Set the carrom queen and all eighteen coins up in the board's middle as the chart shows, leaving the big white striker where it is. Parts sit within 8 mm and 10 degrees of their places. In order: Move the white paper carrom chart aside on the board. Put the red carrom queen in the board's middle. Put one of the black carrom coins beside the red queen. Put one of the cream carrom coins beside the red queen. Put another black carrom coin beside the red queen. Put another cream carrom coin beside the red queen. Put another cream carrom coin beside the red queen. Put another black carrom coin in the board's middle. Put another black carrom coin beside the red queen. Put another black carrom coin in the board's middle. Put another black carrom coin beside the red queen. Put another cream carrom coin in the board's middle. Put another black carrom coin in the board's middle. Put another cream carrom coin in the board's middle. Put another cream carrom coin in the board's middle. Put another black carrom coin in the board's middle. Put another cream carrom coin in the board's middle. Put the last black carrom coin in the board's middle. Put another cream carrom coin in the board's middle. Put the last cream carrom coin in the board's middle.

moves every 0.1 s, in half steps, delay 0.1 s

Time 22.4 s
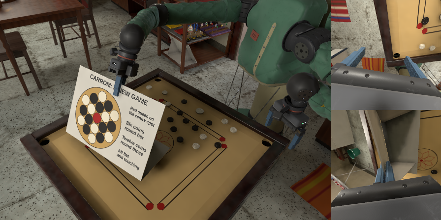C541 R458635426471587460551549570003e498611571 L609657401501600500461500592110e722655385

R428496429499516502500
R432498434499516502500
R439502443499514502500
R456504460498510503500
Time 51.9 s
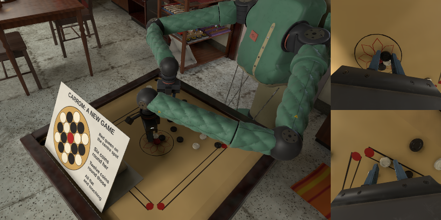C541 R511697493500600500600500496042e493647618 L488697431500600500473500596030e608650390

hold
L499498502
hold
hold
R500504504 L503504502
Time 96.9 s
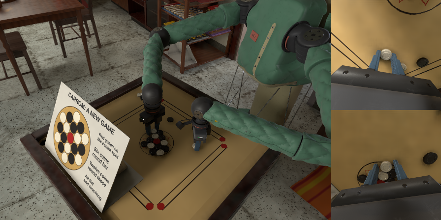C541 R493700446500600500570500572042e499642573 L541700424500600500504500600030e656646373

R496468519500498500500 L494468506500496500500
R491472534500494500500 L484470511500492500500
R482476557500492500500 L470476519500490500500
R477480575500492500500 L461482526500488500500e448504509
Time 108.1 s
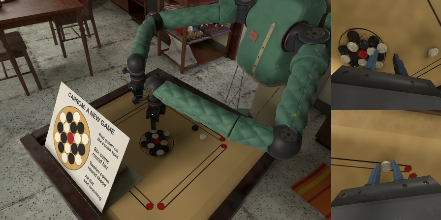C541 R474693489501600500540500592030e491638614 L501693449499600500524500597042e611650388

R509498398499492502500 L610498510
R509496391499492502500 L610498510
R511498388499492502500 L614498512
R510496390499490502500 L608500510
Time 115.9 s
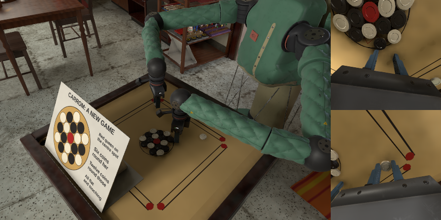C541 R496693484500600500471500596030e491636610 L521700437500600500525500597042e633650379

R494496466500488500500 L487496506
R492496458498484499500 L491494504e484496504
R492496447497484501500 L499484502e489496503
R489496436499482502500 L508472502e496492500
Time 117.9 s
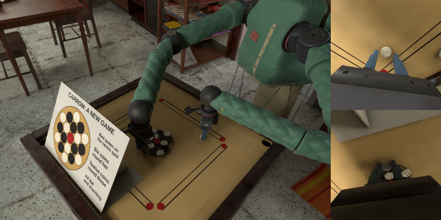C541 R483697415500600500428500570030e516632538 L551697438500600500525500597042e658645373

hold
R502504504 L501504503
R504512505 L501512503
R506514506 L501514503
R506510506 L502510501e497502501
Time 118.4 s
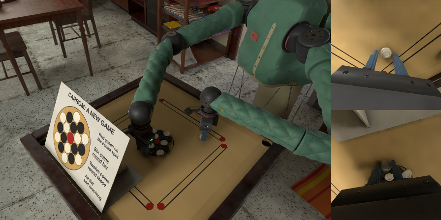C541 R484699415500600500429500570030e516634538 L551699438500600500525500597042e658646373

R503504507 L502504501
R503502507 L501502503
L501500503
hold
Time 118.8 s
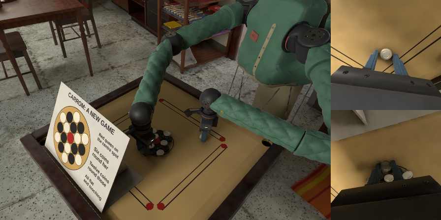C541 R484700416500600500429500570030e515635539 L551700438500600500525500597042e658645373

R502496501501500498515 L500496500500500500481
R502496501500500500512
hold
hold
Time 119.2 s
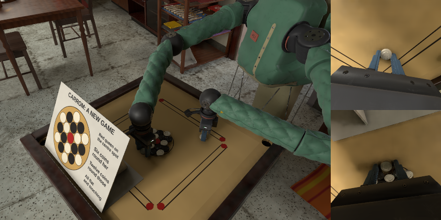C541 R484700416500600500429500570042e516635539 L551700438500600500525500597030e658645373

R499496502 L501494503
R489496491 L501484503
R477496484 L499474502
R470496487 L494468499
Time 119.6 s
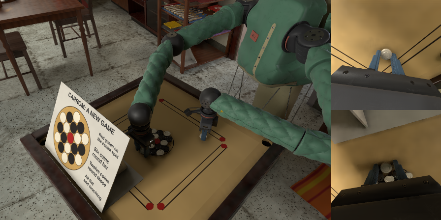C541 R482700413500600500428500570042e518634535 L550698438500600500525500597030e658645373

R467496501500500500500 L484472495
R471496513 L468476491
R480496523 L457482486
R496496523 L448486481
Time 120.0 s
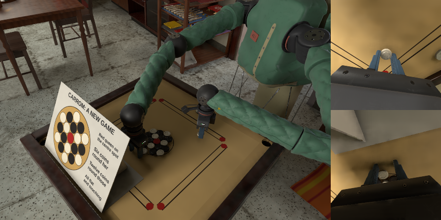C541 R475700415500600500429500570042e519634534 L545693435500600500525500597030e653644373

R509496520 L443494478
R515496514 L442496477
R510494511 L439498478e452506511
R502484504 L441496479
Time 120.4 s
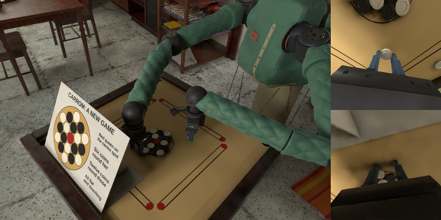C541 R477700417500600500428500570042e516634538 L533693430501600500525500597030e645645375

R501472503500500500538 L441496479
R503468514500506500500 L447502480
R512470530500512500500 L452508483
R518474552498518499500 L463510487
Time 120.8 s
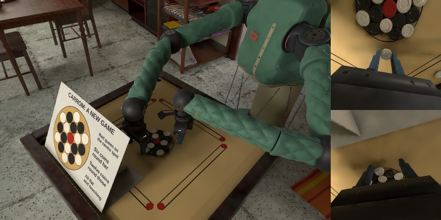C541 R478695420500600500431500573080e513632542 L521694426501600500525500597030e637646377

R525474571498522499500 L475510492
R531470586500524500500e456514581 L486506496
R535464593500524500500e457510584 L494504499
R536462596501522498500
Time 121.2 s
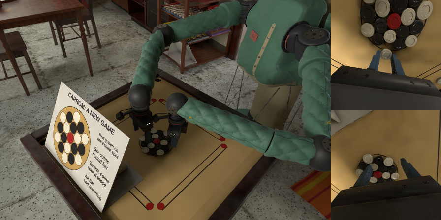C541 R483690436499600499444500583080e502631562 L517696424500600500525500597030e634647378

R537460599501522498500 L502498501
R539460600501524498500
R537460599501524498500
R536462596501522498500
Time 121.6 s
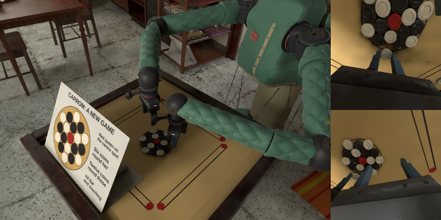C541 R491682455499600500458500591080e494629582 L517697424500600500525500597030e634647378

R536462596501522498500
R539460600499524497500
R537460599501524498500
R538460601501524498500
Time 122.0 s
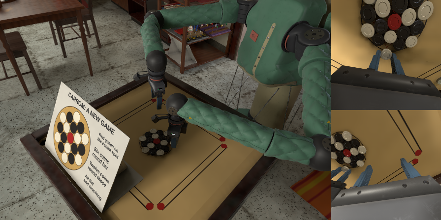C541 R499674477499600500475500597080e491627601 L517697424500600500525500597030e635647378

R537460599501524498500
R534462592501524498500
R529468580501522498500
R523476560501520498500
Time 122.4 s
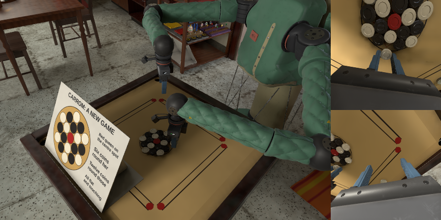C541 R505668493499600500490500599080e490625618 L517696424500600500525500597030e635647378

R517482542501518498500
R510488527501512498500
R505492515
R503496507500502500500
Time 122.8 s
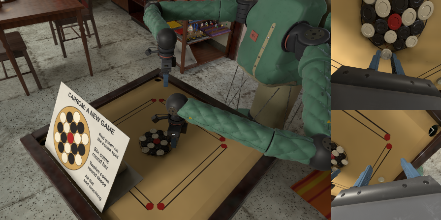C541 R507666499500600500498500600080e490624623 L517697424500600500525500597030e635647378

hold
hold
hold
L501504503
L498512503
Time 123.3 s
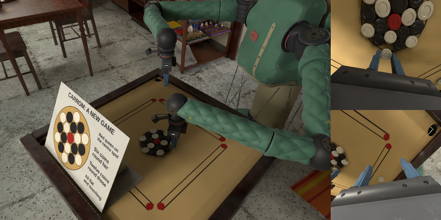C541 R507666499500600500499500600080e490624624 L517697424500600500525500597030e635647378

L496514502
L495510504
L496506502
L498502503499500502514
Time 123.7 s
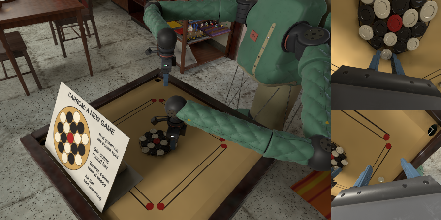C541 R507666499500600500499500600080e490624624 L516700425500600500525500597030e634649379

L499498502499500502512
L501496503500500500500
hold
L503496502
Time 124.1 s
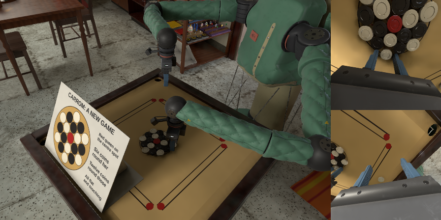C541 R507666499500600500499500600080e490624623 L516700425500600500525500597042e634649379

L516496496
L529496490
L531496479
L524496472
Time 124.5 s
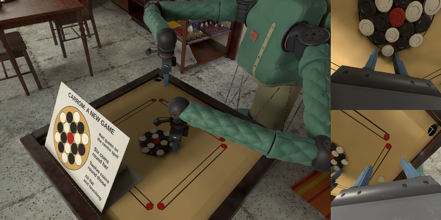C541 R507666499500600500499500600080e490624623 L521700422500600500525500597042e639648377

L507498472e507494497
L493498477
L486496489
L484496500
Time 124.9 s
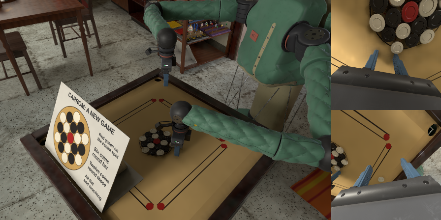C541 R507666499500600500499500600080e490624624 L520700418500600500525500597042e640647377

L486496503
L491494504
L500484504
L504472500500500500538
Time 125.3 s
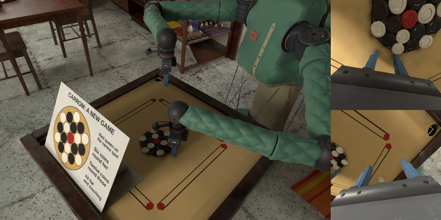C541 R507666499500600500499500600080e490624623 L518699418500600500525500597042e638647377

L504468489
L499470474
L492470455
L486466441
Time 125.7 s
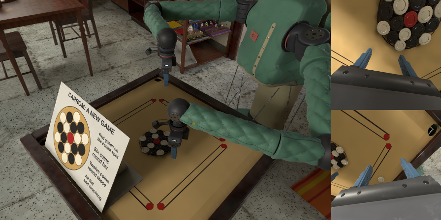C541 R507666499500600500499500600080e490624624 L518694413500600500525500597080e639645376

L486458426
L485452419
L485448416
L481446414e481474500
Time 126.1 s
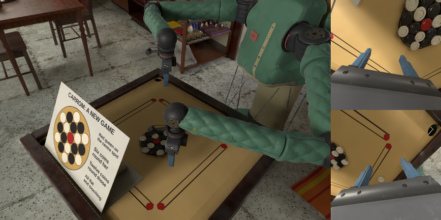C541 R507666499500600500499500600080e490624624 L515685396500600501525499597080e639641376

L482446413
L484448414
L483448415
L483448418
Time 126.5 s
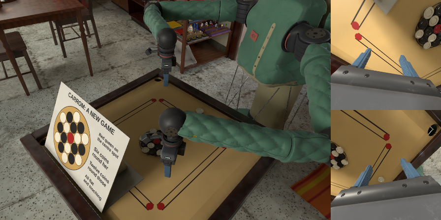C541 R507666499500600500499500600080e490624624 L511675378500600501525499597080e636635375

L485452424497500501500
L487458432
L490468450
L494476464
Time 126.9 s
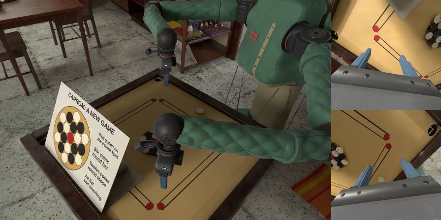C541 R507666499500600500499500600080e490624624 L508667363500600500525500597080e633632376

L497484482
L500490493
hold
hold
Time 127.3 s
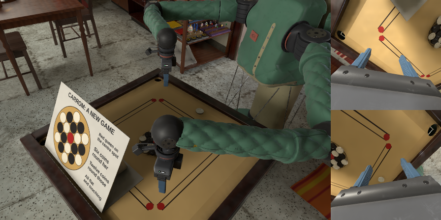C541 R507666499500600500499500600080e490624624 L507666361500600500525500597080e632631376

hold
hold
hold
L501494503
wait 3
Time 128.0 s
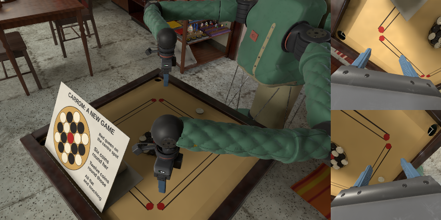C541 R507666499500600500499500600080e490624624 L507666361500600500525500597080e632631376

hold
hold
hold
hold
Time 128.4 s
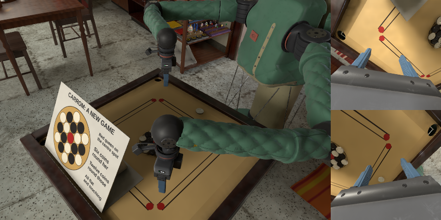C541 R507666499500600500499500600080e490624624 L507666361500600500525500597080e632631376

hold
hold
hold
hold
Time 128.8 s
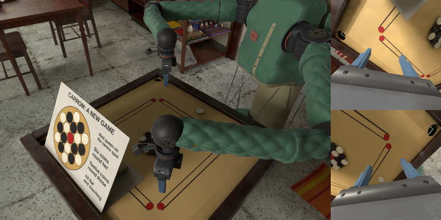C541 R507666499500600500499500600080e490624624 L507666361500600500525500597080e632631376

done
